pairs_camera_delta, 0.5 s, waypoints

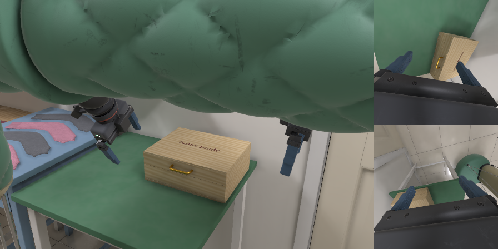R 237 76 714, -13 90 42, -46 32 -83, 109. L -170 50 880, 24 62 75, 40 -76 51, 110. Base. Camera 1337, 1 -93 -37

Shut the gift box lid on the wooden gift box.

R: position x=+1 y=+0 z=+0 | L: position x=-11 y=-7 z=-5 rotation rx=-1.9 ry=-0.3 rz=+0.8 | base forward=+0 left=+0 turn_left=+0.0
